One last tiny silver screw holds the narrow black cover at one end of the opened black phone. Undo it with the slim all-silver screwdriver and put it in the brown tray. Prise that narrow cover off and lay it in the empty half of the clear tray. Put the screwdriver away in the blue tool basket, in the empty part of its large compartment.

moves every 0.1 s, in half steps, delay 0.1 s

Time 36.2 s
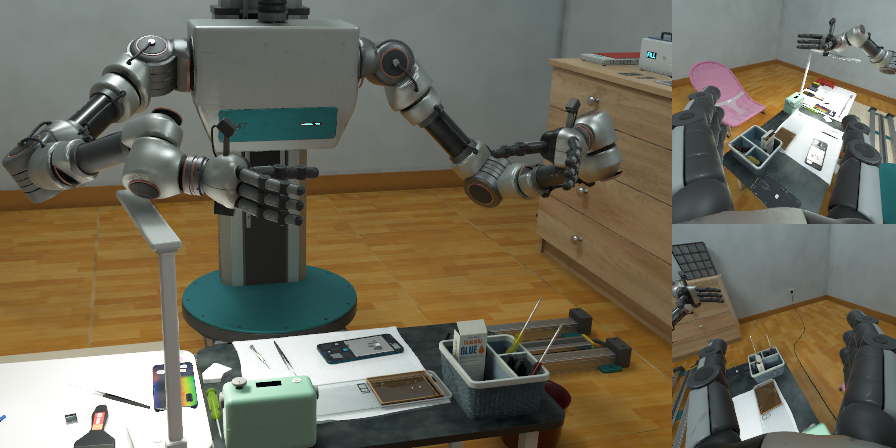C518 R491585546599507489489506401126t500425645i523574647m500574647r477574647e369596609 L595592620433512427426493567126t500576645i523426647m500426647r477426647e595628721

hold
Li500498499r500498499
Li500490495r500490495
Li500486493r500486493
Li500481489r500481489
Li500485491r500485491
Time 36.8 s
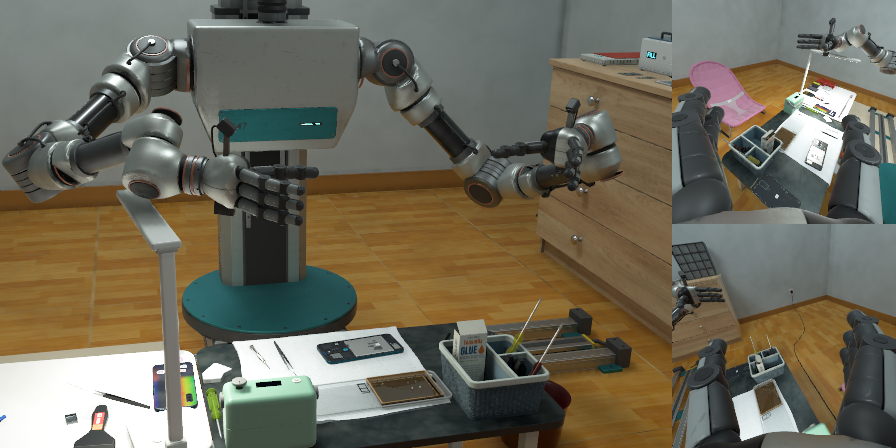C518 R491585546599507489489506401126t500425645i523574647m500574647r477574647e369596609 L595592620433512427426493567126t500576645i523415641m500426647r477415641e595628721

Li500488492r500488492
Li500491493r500491493
hold
hold
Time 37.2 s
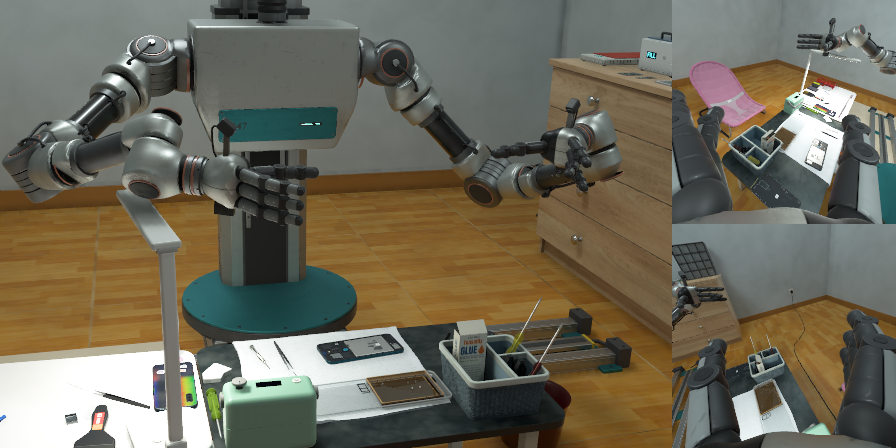C518 R491585546599507489489506401126t500425645i523574647m500574647r477574647e369596609 L595592620433512427426493567126t500576645i523400631m500426647r477400631e595628721

Ri500503499r500503499
Ri500511495r500511495
Ri500520489r500520489
Ri500519489r500519489
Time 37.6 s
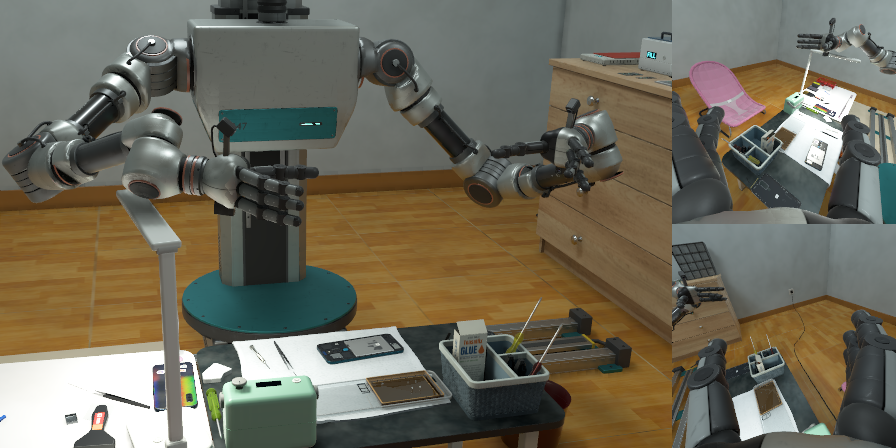C518 R491585546599507489489506401126t500425645i523580644m500574647r477580644e369596609 L595592620433512427426493567126t500576645i523398629m500426647r477398629e595628721

Ri500516489r500516489
Ri500511491r500511491
Ri500507494r500507494
hold
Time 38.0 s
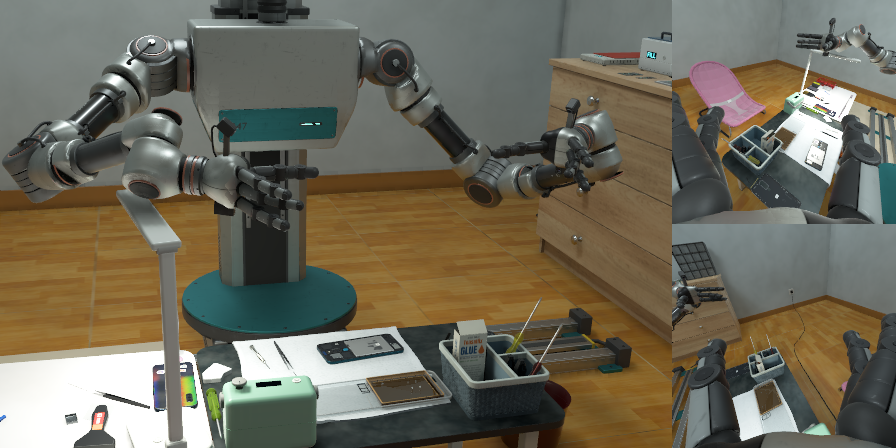C518 R491585546599507489489506401126t500424645i523600631m500574647r477600631e369596609 L595592620433512427426493567126t500576645i523398629m500426647r477398629e595628721

Rt500501500 Lm500501500
Rt500506500m500494500 L487508497504498499500t500494500m500506500
Rt500511500m500489500 L469518494510494497500t500488500m500512500
Rt500511500m500489500 L447532492517488496500t500489500m500511500
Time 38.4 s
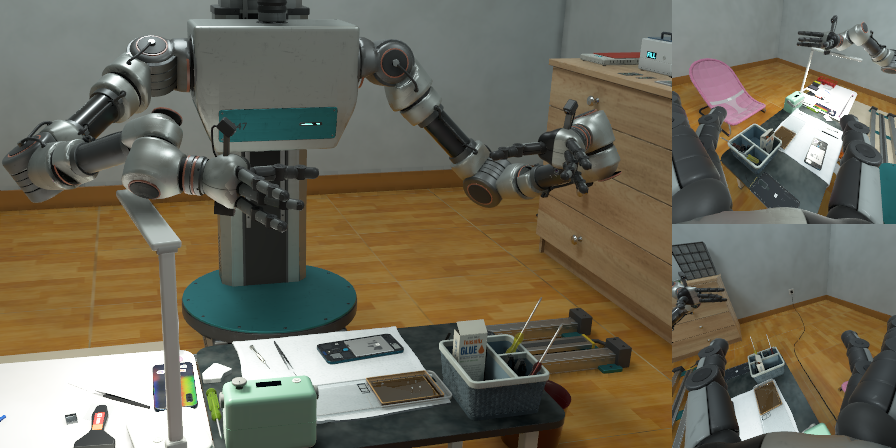C518 R491585546599507489489506401123t500428645i523602629m500570647r477602629e369596609 L593593619434514426425492566124t500572645i523398629m500430647r477398629e594629722

Rt500510499m500490499 L426546489526482497500t500490499m500511499
Rt500508499m500489499 L412552488530480496500t500493500m500511500
Rt500506500m500489500 L408552486529480494500t500494500m500512500
Rt500506500m500488500 L409554485529482494500t500494500m500512500e503496510
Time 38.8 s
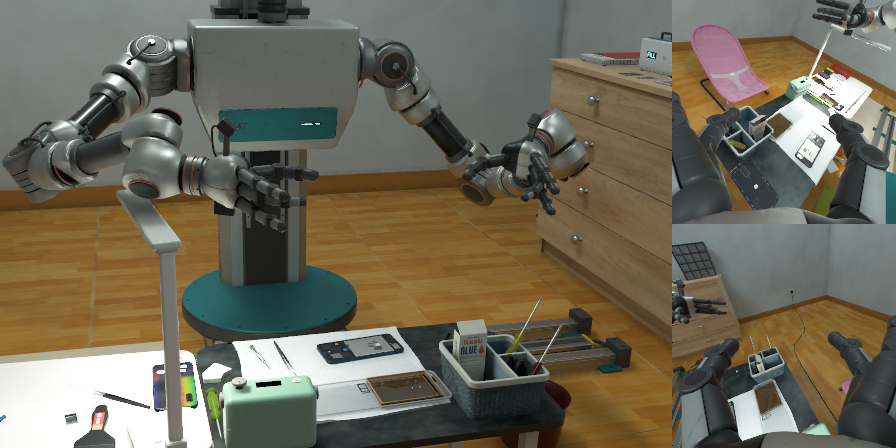C518 R491585546599507489489506401097t500440645i523602629m500555646r477602629e370596609 L576604616445531422417483553097t500560645i523398629m500445647r477398629e592630729

Rt500507500m500487500 L410554486532482494500t500493500m500512496e506496492
Rt500508500m500488500 L410554486532480494500t500492499m500512490e506496476
Rt500509500m500488500 L409554485530480493500t500491499m500513485e501502457
Rt500509500m500488500 L409554485530482493500t500491498m500511488e490512438
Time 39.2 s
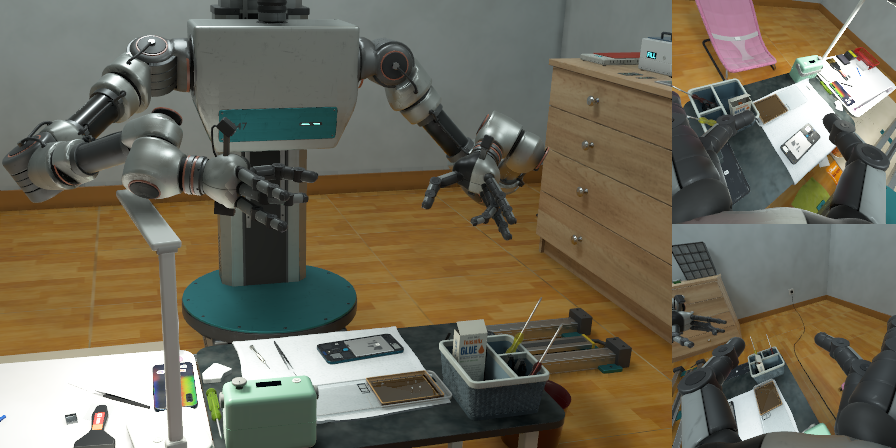C518 R491585546599507489489506401075t500447645i523602629m500540647r477602629e370596609 L557616613458550425409476535072t500553645i523398629m500462640r477398629e593630728

Rt500509500m500488500 L412554485532482494500t500491495m500510493e477520423
Rt500509500m500488500 L411554483532480494500t500490492m500510498e461526413
Rt500509500m500490500 L411552483532480494500t500490489m500512500e446528407
Rt500510500m500495500 L411552483530482493500t500488488m500511500e435528406
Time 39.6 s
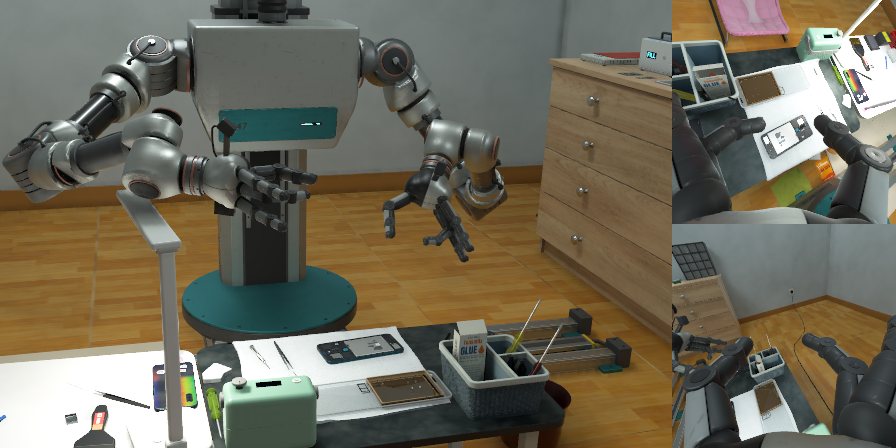C518 R491585546599507489489506401051t500457645i523602629m500526647r477602629e370596609 L537629609471568433405474515047t500540639i523398629m500476631r477398629e588634712

Rt500511500m500497500 L411552483530482493500t500490491m500505500e425526409
Rt500512500 L409552482532480494500t500492496m500504500e435510409
Rt500513500 L408552483532480494500t500494499m500502500e456486404
Rt500504499i500500501m500493498r500500501 L411554483530482493500t500495501e467474400
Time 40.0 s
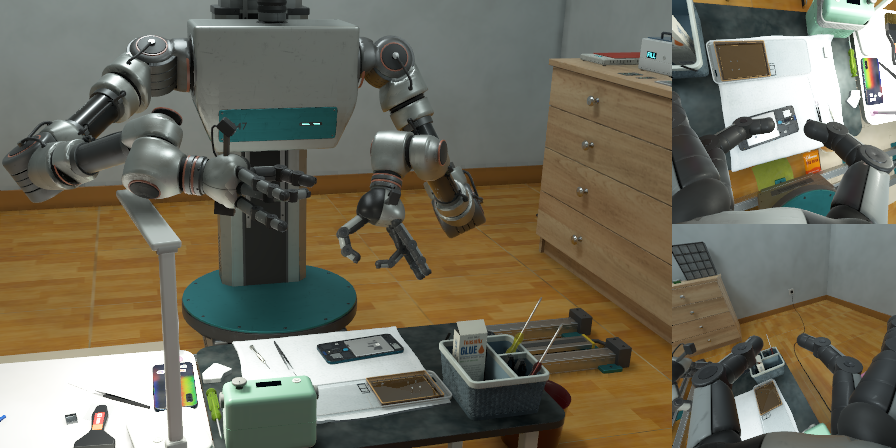C518 R491585546599507489489506401035t500469645i523602629m500522647r477602629e370596609 L517641605483583447403477495027t500528628i523398629m500484631r477398629e573639693

Rt500511496i500496503m500480493r500496503 L411554483532482494500t500493500e462468401
Rt500502499i500499500m500499500r500499500 L411554483532480494500t500494500e452464405
Rt500509498i500499501m500494498r500499501 L411554483532482494500t500494500e443460410
Rt500500501m500511503 L411556483530482496500t500495500e437458415
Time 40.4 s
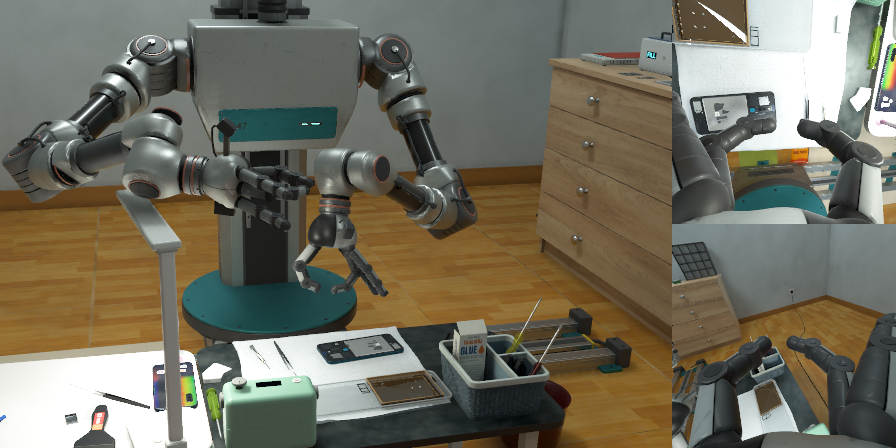C518 R491585546599507489489506401018t500477644i523598633m500512644r477598633e370596609 L498653602495594467404486475019t500522629i523398629m500485631r477398629e564632671

Ri500504496r500504496 L411556480530480496500t500500499m500501499e431456420
Ri500504497r500504497 L411554480530482496500t500498498i500502502m500505498r500502502e420454426
Rt500499501i500503497r500503497 L411554483530482496500t500498500i500499500m500499500r500499500e411450434
L422546484526484497500t500498499i500501501m500502499r500501501e415454448
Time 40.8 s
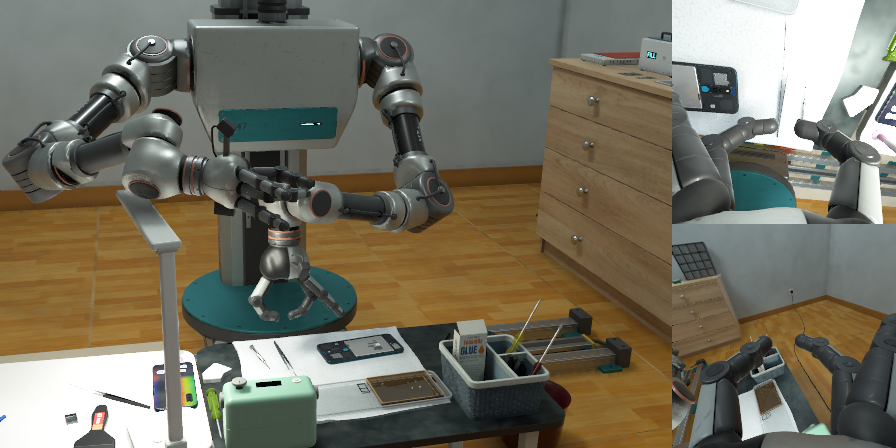C518 R491585546599507489489506401025t500478644i523601631m500520646r477601631e370596609 L479666598502599489409498460014t500519628i523398630m500487630r477398630e548622653

L442534486520486499500t500498501i500500499m500498501r500500499e431464464
L465522493511492501500e458478480
L485508497i500498498m500498501r500498498
Li500496496r500496496
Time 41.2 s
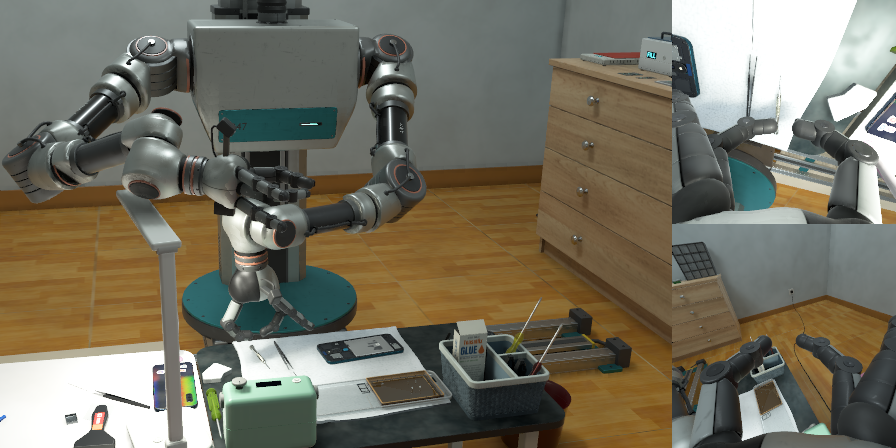C518 R491585546599507489489506401026t500477645i523603629m500521646r477603629e370596609 L468673596505600503413506452014t500517629i523401632m500486630r477401632e532614644

Li500496496r500496496
hold
L501508502
L505518503
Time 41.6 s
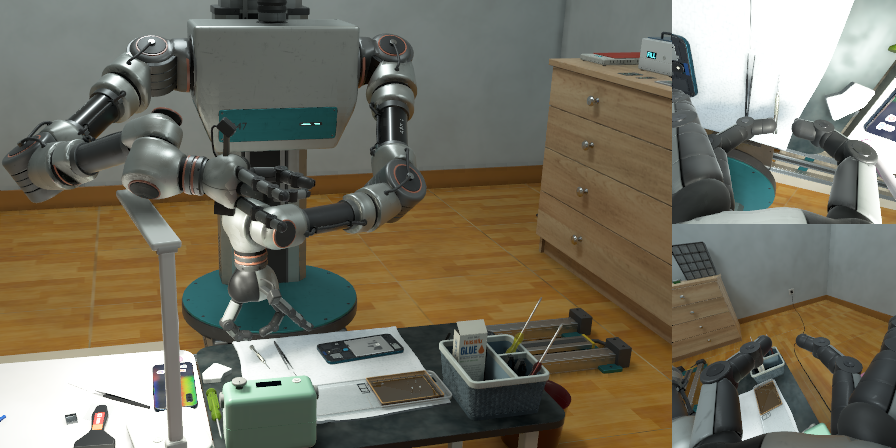C518 R491585546599507489489506401026t500477645i523603629m500521646r477603629e370596609 L468673596504600502412505452014t500517629i523401632m500485630r477401632e532614644

L509528505
L514538507
L514540507
L509534505i500496496r500496496
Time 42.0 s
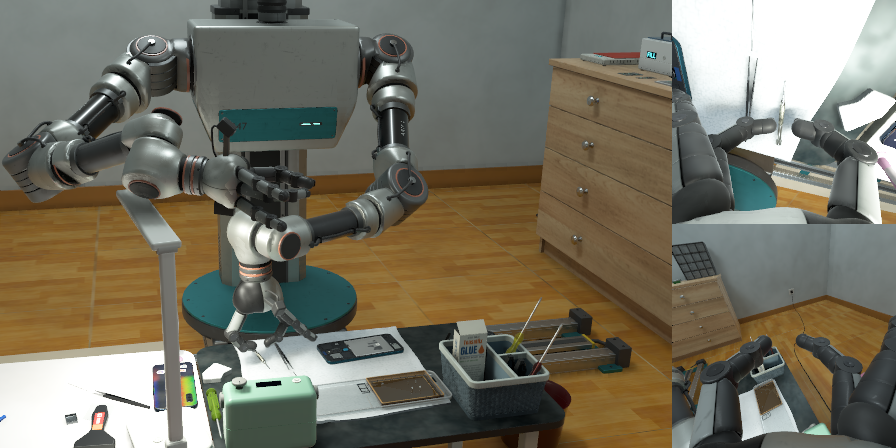C518 R491585546599507489489506401026t500477645i523603629m500521646r477603629e369596609 L470680598504600502412505452014t500517629i523401633m500485630r477401633e534616646

L504524502
L501518502
L500512500
L500508500i500496496r500496496
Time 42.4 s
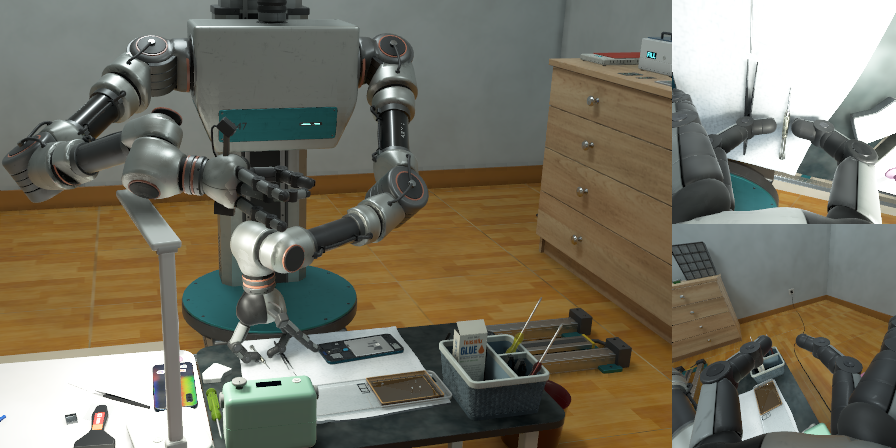C518 R491585546599507489489506401026t500477645i523603629m500521646r477603629e369596609 L471685598504600502412505452014t500517629i523401633m500485630r477401633e534618648

L500506500
hold
Li500496496r500496496
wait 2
Lt500495500m500505500
hold
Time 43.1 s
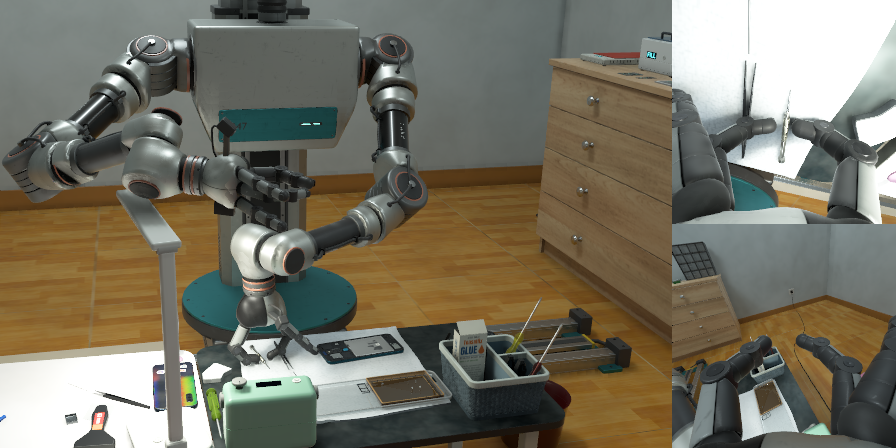C518 R491585546599507489489506401026t500477645i523603629m500521646r477603629e369596609 L471686598504600502412505452014t500517629i523402633m500485630r477402633e534619648

Lt500495500m500505500
Lt500496500m500505500
Lt500496500m500505500
Lt500496500m500505500
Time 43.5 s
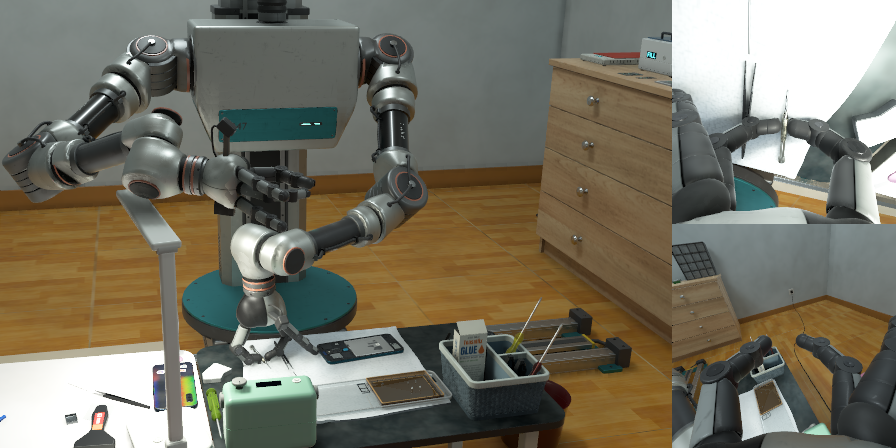C518 R491585546599507489489506401026t500477645i523603629m500521646r477603629e369596609 L471686598504600502412505452003t500512629i523402633m500490631r477402633e534619648

Lt500499499m500502499
Lt500497498i500498498m500506497r500498498
Lt500497497i500501501m500507496r500501501
Li500503503r500503503
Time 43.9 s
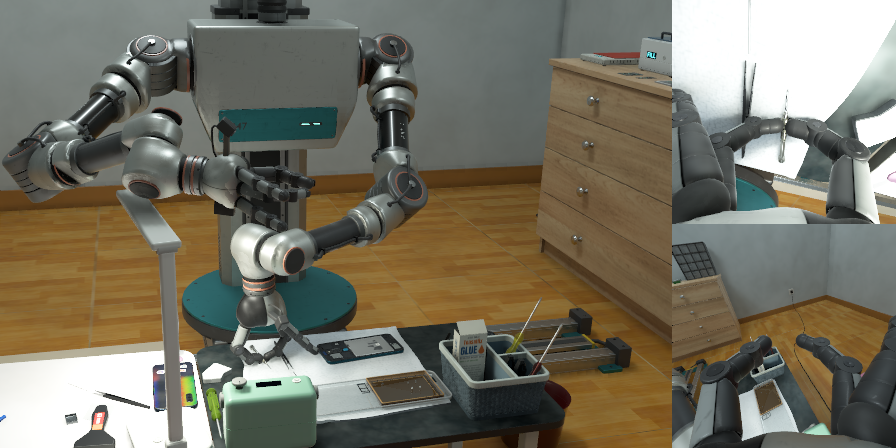C518 R491585546599507489489506401026t500477645i523603629m500521646r477603629e369596609 L471686598504600502412505452000t500510629i523402633m500492631r477402633e534619648

Li500503503r500503503
Li500504503r500504503
hold
L498496501
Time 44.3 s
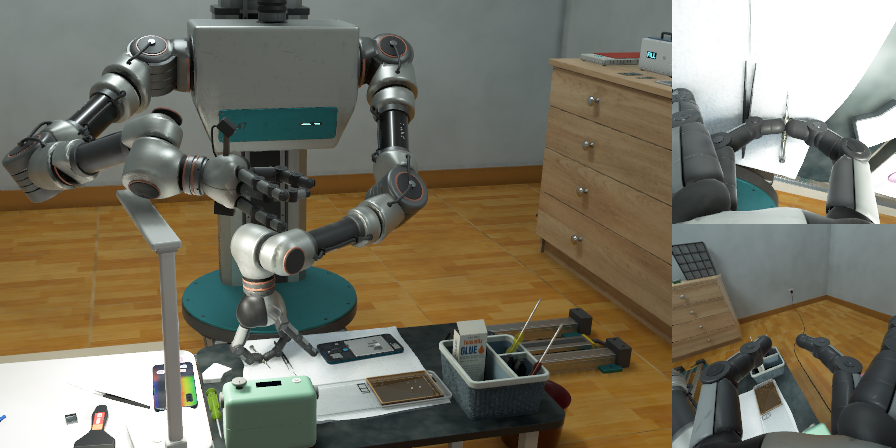C518 R491585546599507489489506401026t500477645i523603629m500521646r477603629e370596609 L471686598504600502412505452000t500510629i523406636m500493631r477406636e534619648

L498488501
L500484500
L500482497
L502482499
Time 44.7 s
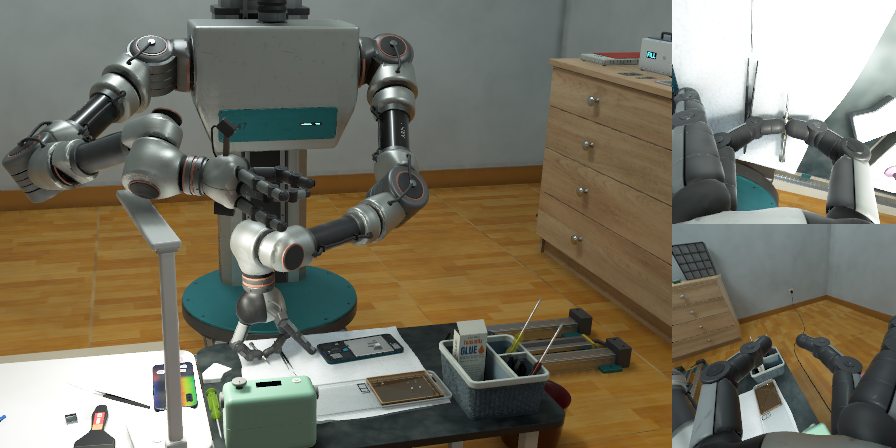C518 R491585546599507489489506401026t500477645i523603629m500521646r477603629e369596609 L471684598504600502412505452000t500510629i523409639m500493631r477409639e534618647

L500482500
L500486500
hold
hold
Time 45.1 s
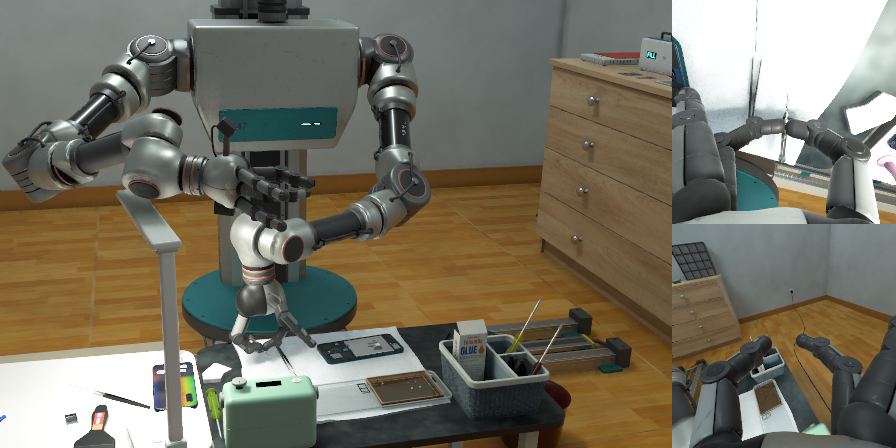C518 R491585546599507489489506401026t500477645i523603629m500521646r477603629e369596609 L471680598504600502412505452000t500510629i523409639m500493631r477409639e535617647

R500500503
R499502511495498504500 L507494502499496506500t500493496i500498499m500511493r500498499
R499502521492496509500 L517490504497488513500t500489493m500516489
R501502536487494513500 L528486505495482519500m500517488e556526529
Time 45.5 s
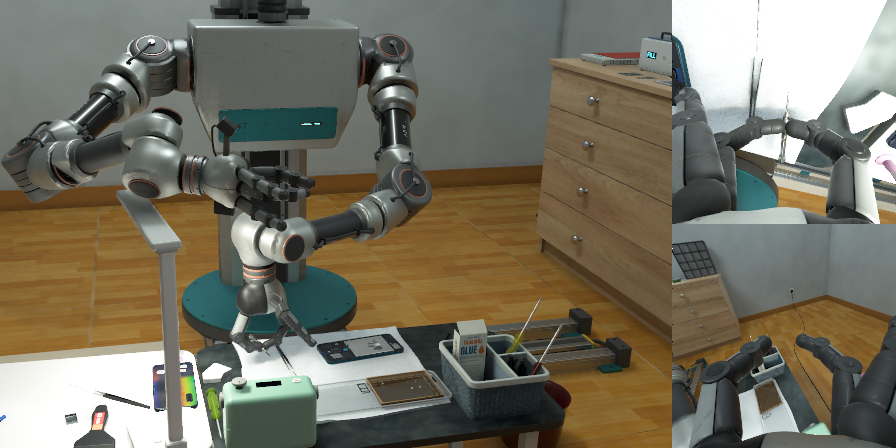C518 R490585547599508490489504401026t500477645i523603629m500521646r477603629e369596609 L471680598503600502413503451000t500510629i523409638m500494631r477409638e537617647

R500504547483492517500 L535482507494478524500t500488492
R498506551481492518500 L536482509493476526500i500501500m500519487r500501500
R498506551480492519500 L536482509493474526500i500501501m500519486r500501501
R498504551480490519500 L536482509493474526500t500487491i500503502m500520485r500503502
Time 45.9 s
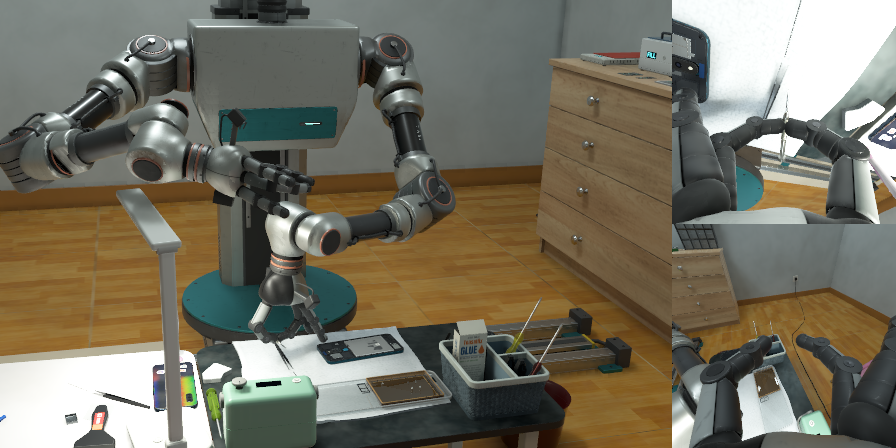C518 R490586557598519493494492400026t500477645i523603629m500521646r477603629e364591609 L478676600486599496423486438000t500510629i523408638m500493631r477408638e551623655

R498506551483490520500 L536480509493476526500
R501506551483490520500 L539482509493476526500i500501500m500521484r500501500
R501506551481492518500 L537482511493474526500t500486490m500522483
R501506551481492518500 L536482509493474526500
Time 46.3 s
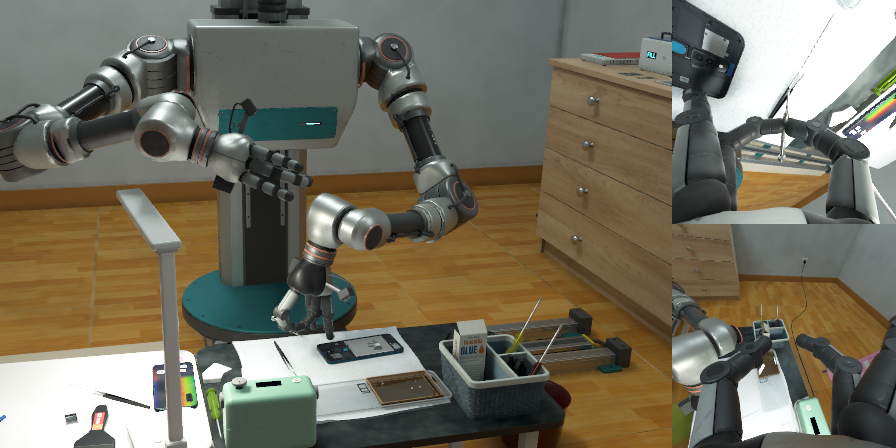C518 R490588568595532496503477403026t500477645i523603629m500521646r477603629e360587610 L486671601468594486441469426000t500510629i523413641m500493631r477413641e564628666

R501512551483490520500e495480497 L536482509492476528500t500485489i500496498m500523482r500496498
R505528550484490518500 L536482509492476528500
R510544549483492517500 L535482510493474526500t500484488i500497498m500524480r500497498
R511556548483492517500 L535484510493474526500i500500499r500500499
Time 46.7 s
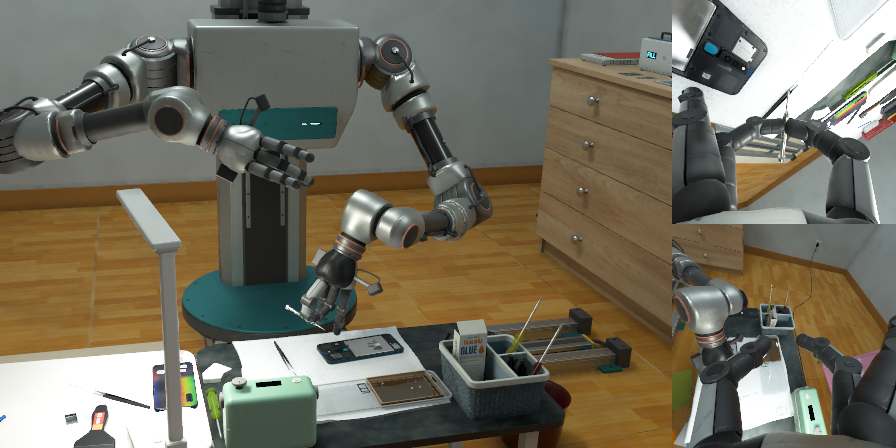C518 R490592579590544496514465407026t500477645i523603629m500521646r477603629e359584610 L493667603454585473464455419000t500510629i523411640m500493631r477411640e574633680

R512560549483492517500 L536484509492476528500i500502501r500502501e524518576
R515560550484492516500 L536482509492476528500i500503502r500503502
R515560550484492516500 L535482510492474528500i500506503r500506503
R512562549484492516500 L535484510493474526500i500504502r500504502
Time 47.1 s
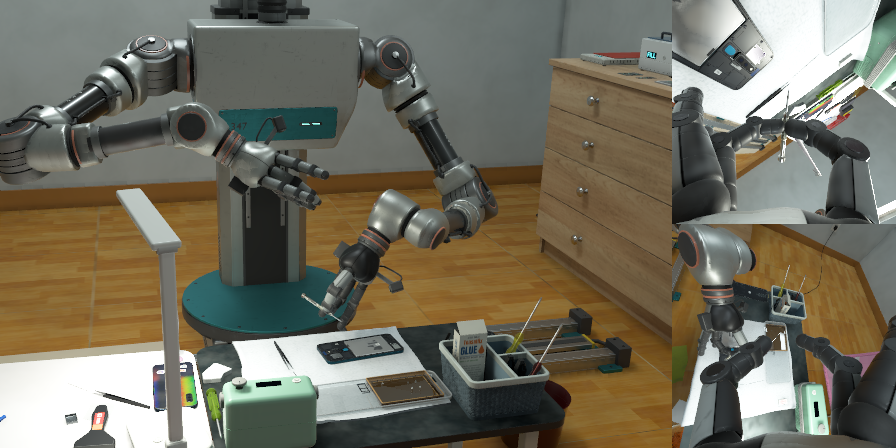C518 R493605590584555495524455414026t500477645i523603629m500521646r477603629e361589610 L501662605444572459490445417000t500510629i523412640m500493631r477412640e580636696

R512562549483494517500 L535484510493476526500
R514562548483494517500 L535484510492476528500i500503502r500503502
R514560548486492517500 L533482509492474528500
R512562549486492517500e533528499 L533482509492474528500
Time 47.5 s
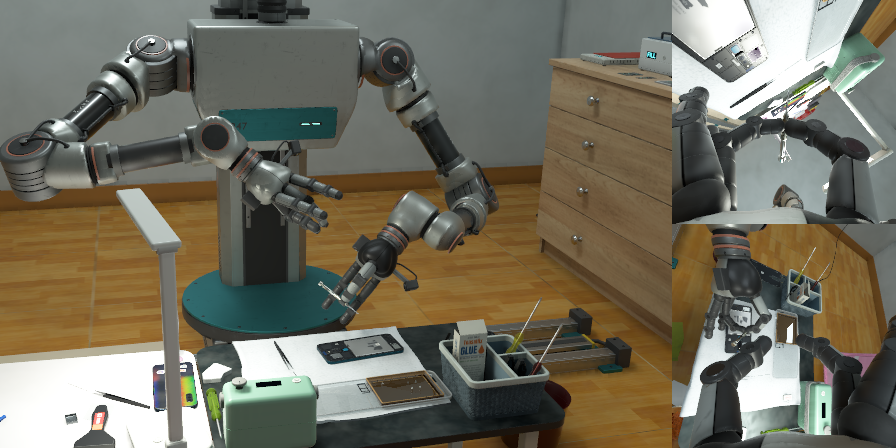C518 R496618601577564491534448421026t500477645i523603629m500521646r477603629e367597610 L508658607440558445517442420000t500510629i523417643m500493631r477417643e583637711

R513560547483494517500e534530500 L532484510492476525500i500500499r500500499
R512548539486494514500 L525488508494480521500
R507534528492496509500 L518492506494484515500i500500499r500500499
R504518515495498504500 L510496502496492508500i500503501r500503501
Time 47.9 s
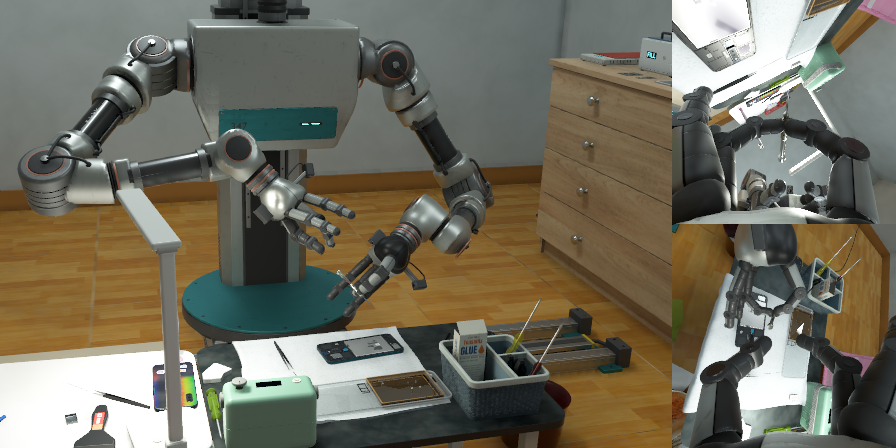C518 R498631611569571488544444430026t500477645i523603629m500521646r477603629e374603611 L515654609442544432541444429000t500510629i523419644m500493631r477419644e582638724

L503498500
R500500500
hold
R500502500
R507508499t500503499i500498502m500496499r500498502
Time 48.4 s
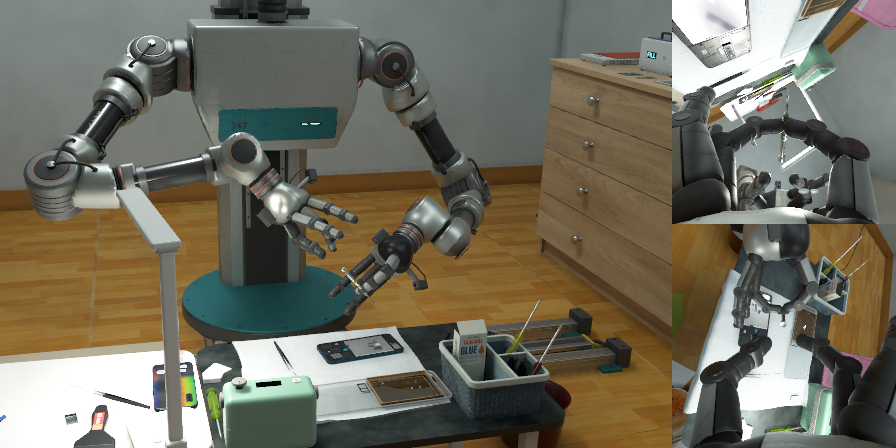C518 R498633613568572487546444431026t500477645i523603629m500521646r477603629e375605611 L517654609443541429546444431000t500510629i523422645m500493631r477422645e582638727

R516516497t500501500i500500501m500499500r500500501
R523524494t500503499i500499501m500497499r500499501
R529530494t500507498i500497503m500491497r500497503
R530534496t500501500i500500499m500499500r500500499
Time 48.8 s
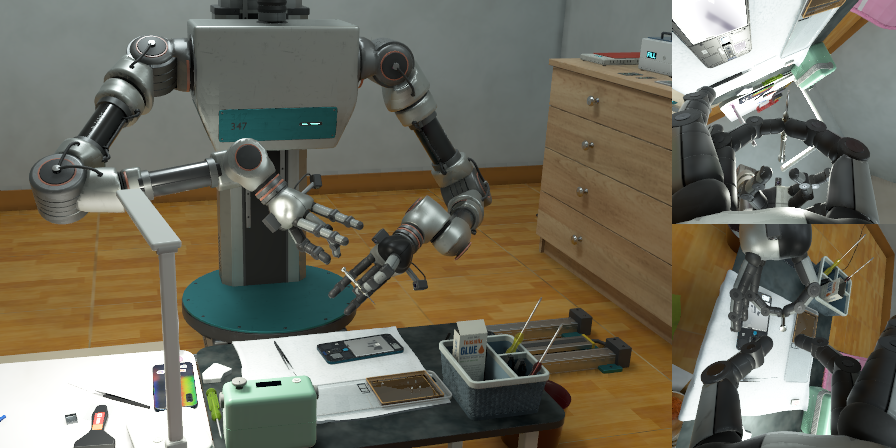C518 R502636612568572487546444431022t500479644i523602629m500519646r477602629e378607611 L517654609443541429546444431000t500510629i523422645m500493631r477422645e582638727

R529534494t500505499i500500499m500494499r500500499
R525528495t500499501i500503497m500503502r500503497
R520520496t500501500i500501499m500498500r500501499
R513514497t500497501i500502499m500503502r500502499
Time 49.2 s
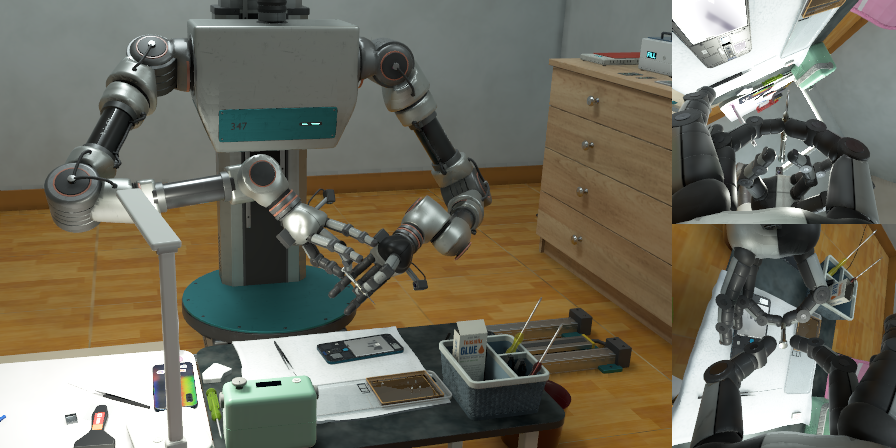C518 R508643611568572487546444431013t500483644i523601630m500514645r477601630e384612612 L517654609443541429546444431000t500510629i523422645m500493631r477422645e582638727

R509510498t500499501
hold
hold
hold
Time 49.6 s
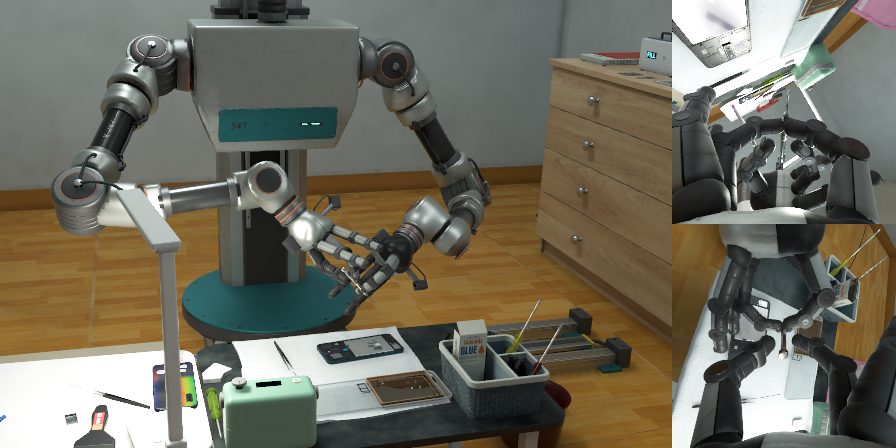C518 R510646610568572487546444431017t500481645i523603629m500517647r477603629e386613613 L517654609443541429546444431000t500510629i523422645m500493631r477422645e582638727

Rt500502500m500497500
Rt500505500m500495500
Rm500495500
Rt500505500m500495500
Rt500505500m500495500
Rt500505500m500495500
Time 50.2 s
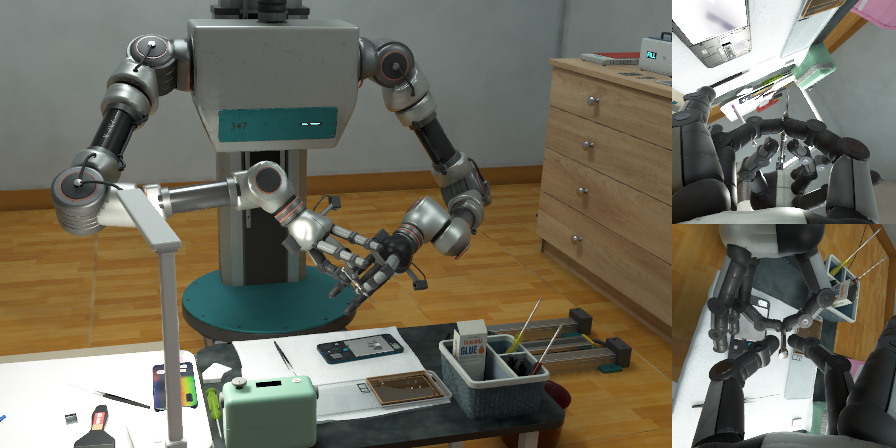C518 R510646610568572487546444431007t500486645i523603629m500511647r477603629e386613613 L517654609443541429546444431000t500510629i523422645m500493631r477422645e582638727

Rt500505500m500494500
Rt500505498m500491496
Rt500515492i500497503m500476486r500497503
Rt500524486i500494505m500464475r500494505
Rt500526484i500492506m500463472r500492506
R500500500i500494505m500462473r500494505
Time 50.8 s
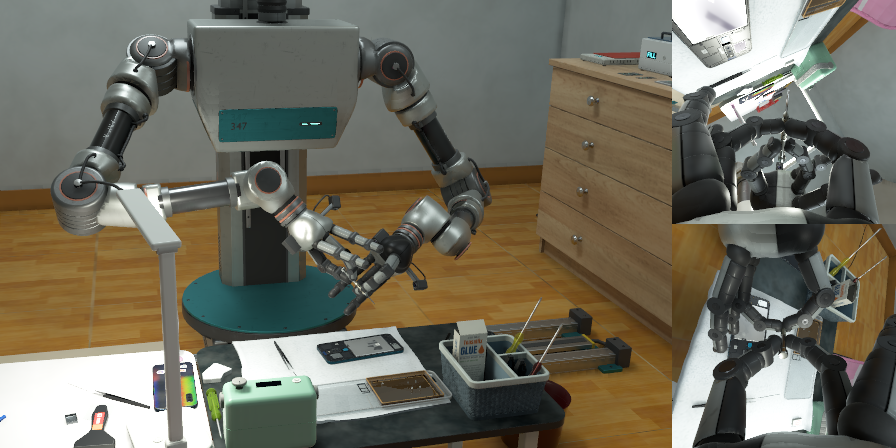C518 R510646610568572487546444431000t500490645i523600632m500507646r477600632e386613613 L517654609443541429546444431000t500510629i523422645m500493631r477422645e582638727

Ri500494505r500494505
Ri500493505r500493505
Ri500495504r500495504
Lt500488491m500520486
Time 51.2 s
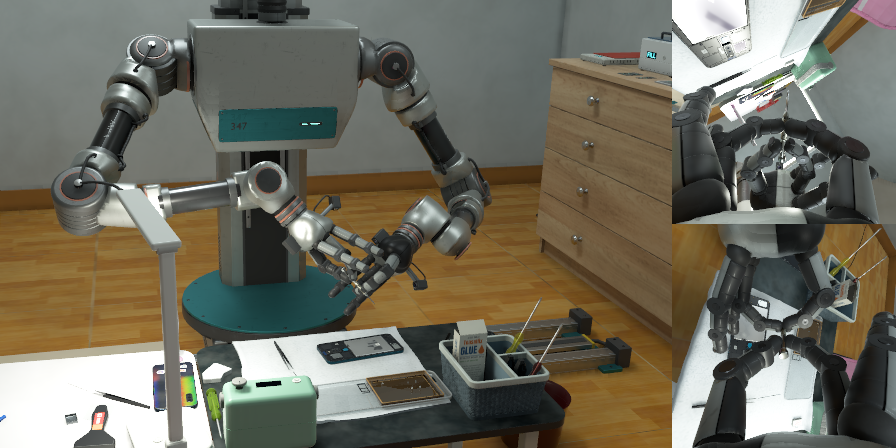C518 R510646610568572487546444431000t500490644i523592638m500507646r477592638e386613613 L517654609443541429546444431000t500510629i523422645m500493631r477422645e582638727

Ri500497502r500497502 Lt500496497m500507496
Lt500501500m500499500
hold
Lt500502500m500498500
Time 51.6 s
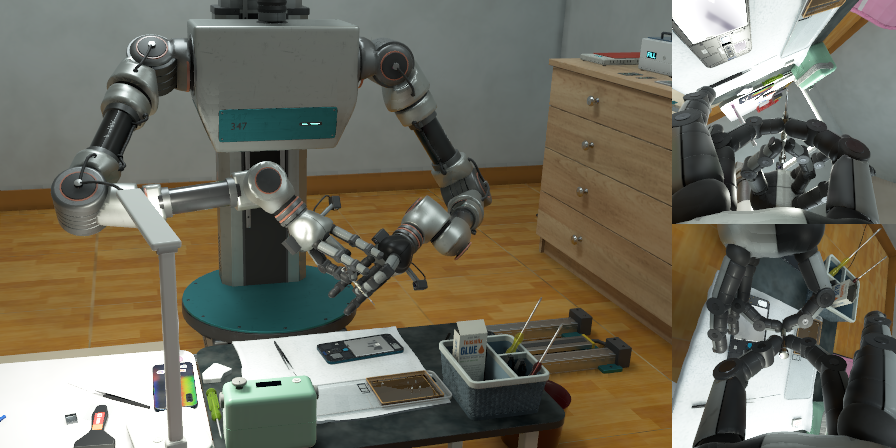C518 R510646610568572487546444431000t500490644i523588641m500507646r477588641e386613613 L517654609443541429546444431000t500510629i523422645m500492631r477422645e582638727

Lt500503500m500498500
Lt500506500i500496498m500494500r500496498
Lt500511500i500486492m500487499r500486492
Lt500509500i500483491m500490499r500483491
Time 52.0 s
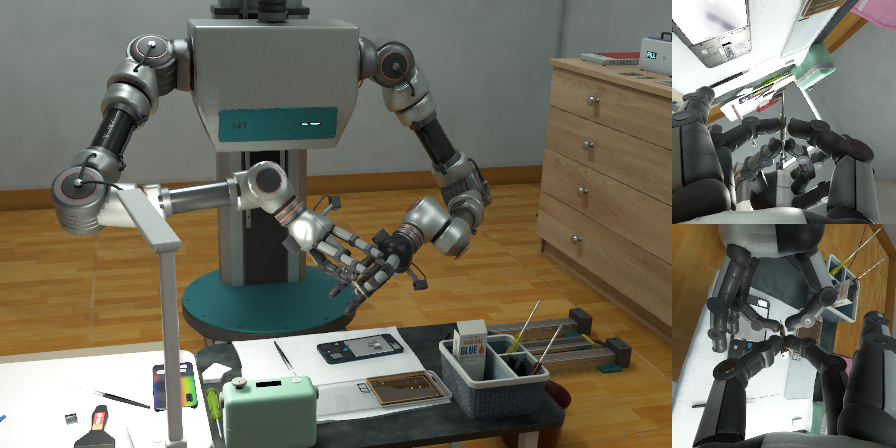C518 R510646610568572487546444431000t500491644i523587641m500507646r477587641e386613613 L517654609443541429546444431008t500514629i523420644m500488631r477420644e582638727

Li500486492m500494500r500486492
Li500489492r500489492
Lt500501500
Li500496496
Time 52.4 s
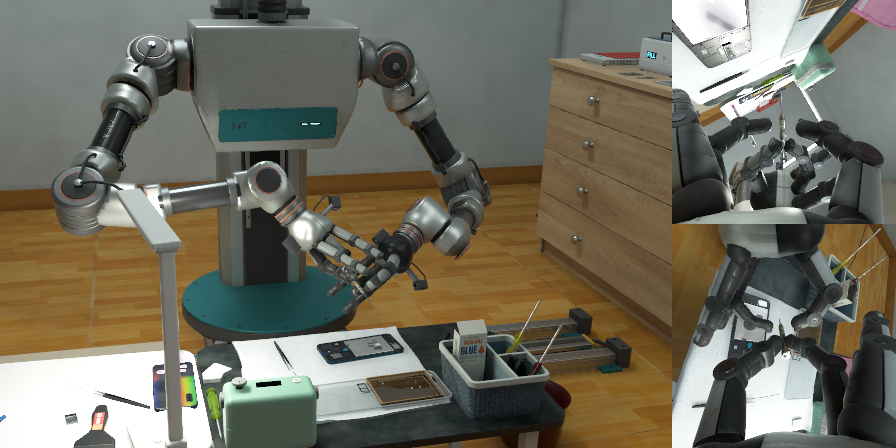C518 R510646610568572487546444431000t500491644i523587641m500508646r477587641e386613613 L517654609443541429546444431023t500521629i523402633m500480631r477402633e582638727

Li500496496r500496496
hold
Li500498498r500496496
hold
L501500502r500496496
L506494511i500495495
L514488520t500501500m500499500
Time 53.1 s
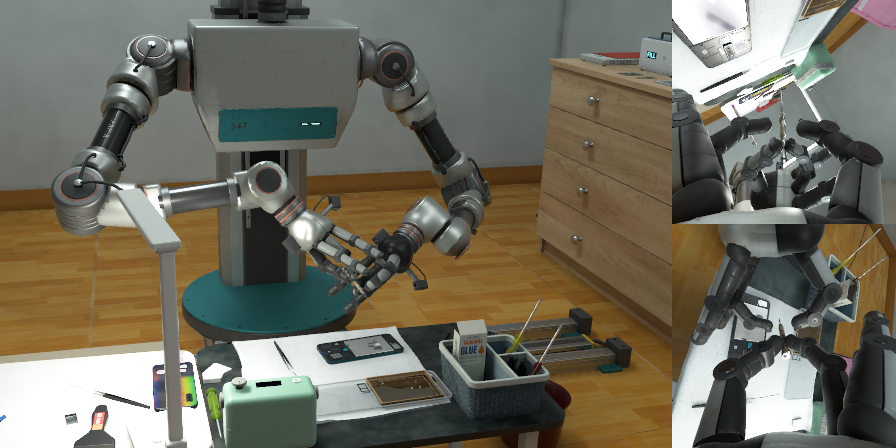C518 R510646610568572487546444431000t500491644i523587641m500508646r477587641e386613613 L517653609443541429546444431024t500522629i523403634m500480631r477401632e582638727

L524484529
R503500500500500503500 L534482537501500502500t500502500m500498500
R507502502499496506500 L546488537508500501500
R514506504499492511500 L558500532517504502500t500502500m500498500
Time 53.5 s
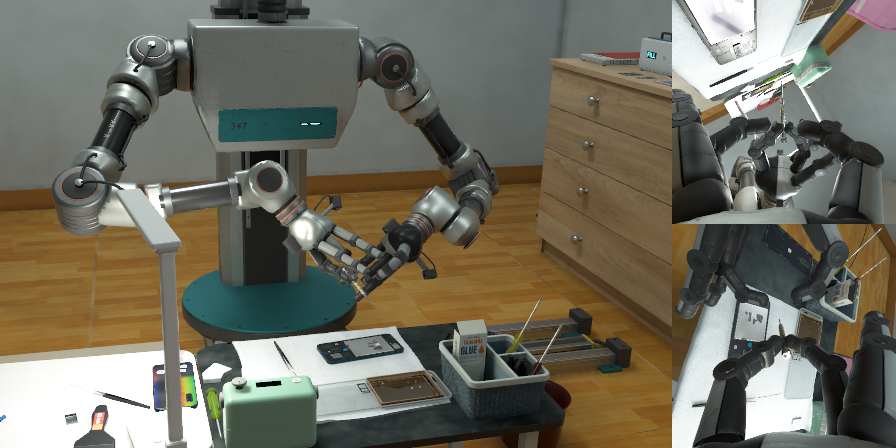C518 R511646610567573487547444432000t500491644i523587641m500508646r477587641e386613612 L523650616443542429546445430026t500523629i523402633m500479631r477401632e587634733

R522510505498486520500t500524486m500461472e547466469 L570512528524506504500t500502500m500498500
R531512506495482525500e565454462 L577522524531506503500t500502500m500498500
R534512506495480528500e571456467 L582526523533506502500t500502500m500498500
R532514507496480529500e575460474 L582526523533508502500t500502500i500498498m500498500
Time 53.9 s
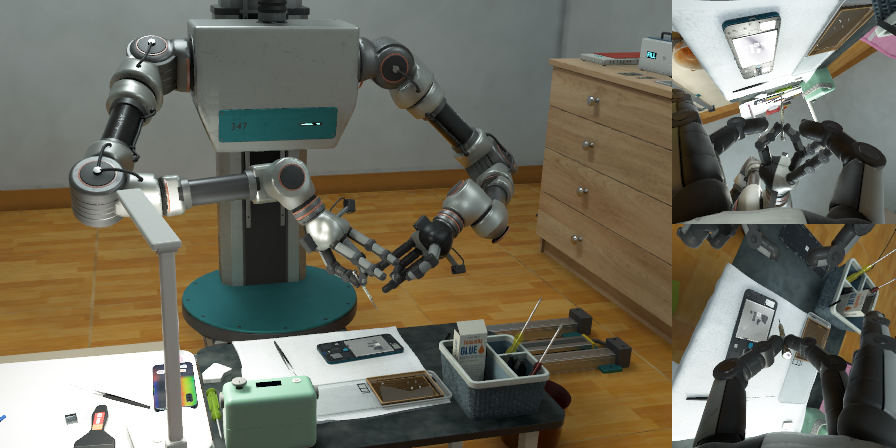C518 R516648612557582492562451439000t500491644i523587641m500508646r477587641e396606607 L539653623440553441544461419030t500525629i523402633m500476631r477401632e597624736

R532514507495480528500e577460480 L580524522533508502500t500503500m500498500
R532512507496480527500 L580524522534506503500
R532512507496480527500 L582526523534506503500t500503501i500497498m500498500
R532512507495482528500 L578524521531506503500
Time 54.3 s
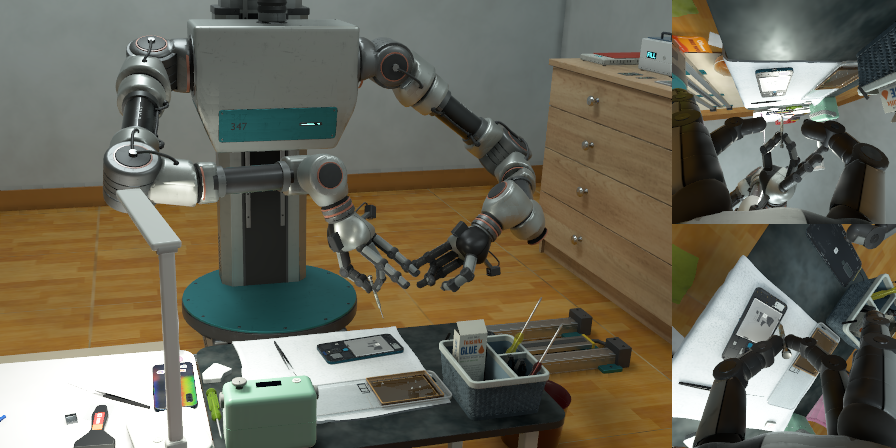C518 R522652613539592496580464452000t500491644i523587641m500508646r477587641e412598602 L557659628435564459540484410035t500527629i523404635m500474631r477401632e605616735

R532512507495482528500 L562520519525506502500t500502500i500496497m500498499
R532514507495480528500 L546514514518504500500i500495496m500498500
R532514507495480528500 L524508506510502499500m500499500
R528516508496482527500
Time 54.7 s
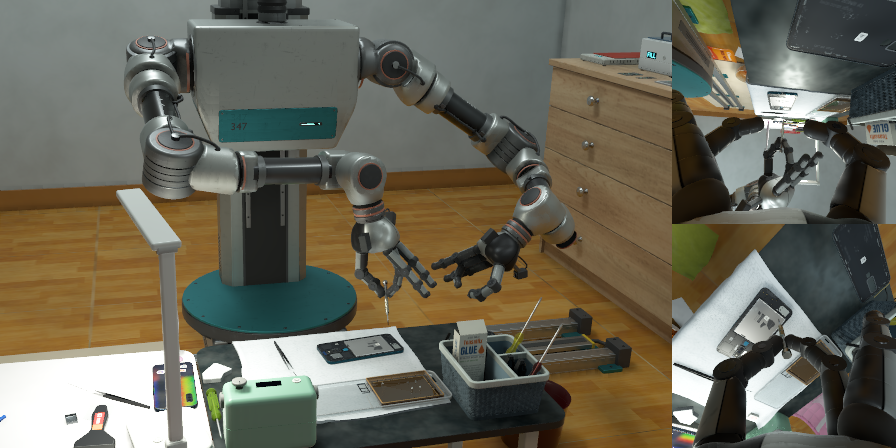C518 R529655615520598497592480466000t500491644i523587641m500508646r477587641e431591603 L569663632433569473537500407039t500529629i523399631m500472631r477401632e608612731

R518520506497490515500
R508522501
R503522500500500500500
R500518500500506500500
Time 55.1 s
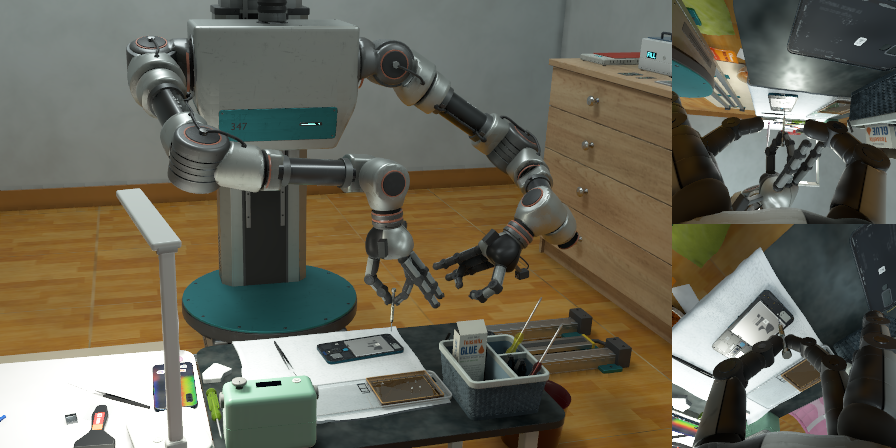C518 R532660616510599497595489472000t500491644i523587641m500508646r477587641e442590607 L569663632433569473537500407039t500529629i523397629m500472631r477401632e608612730

R500508500500542500500
R501502502500582500500e506518511
R501500502500600500500
R501500502500602500500
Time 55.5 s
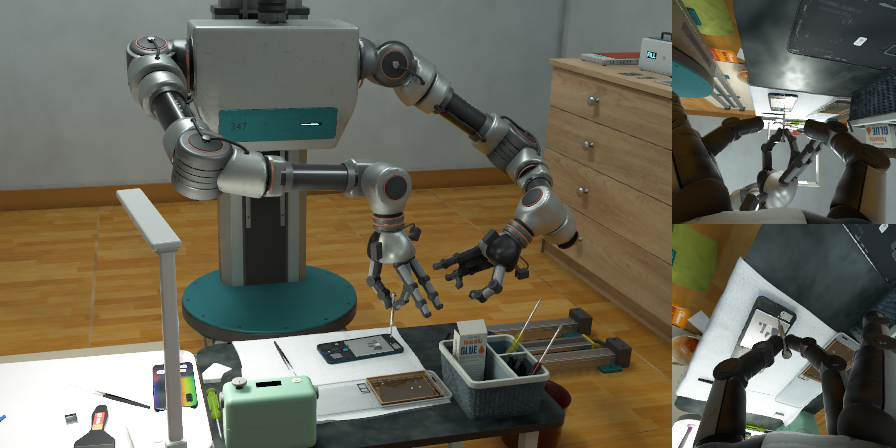C518 R532661616508599493576490436000t500491644i523587641m500508646r477587641e443593609 L569663632433569473537500407039t500529629i523397629m500472631r477401632e608612730

R500500500500602500500
R501500502498602501500e518522522
R501500502498602501500
R502500499498602501500
